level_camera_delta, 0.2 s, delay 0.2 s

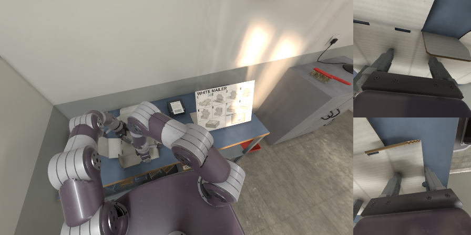R -184 816 319, -2 100 7, 30 7 -95, 63. L -325 813 459, 25 96 8, -30 0 95, 93. Base. Head -18 53. Camera 831, 0 80 60, 100 0 0

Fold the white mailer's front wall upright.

R496492507501500501498 L502514496501500500501 B500500500
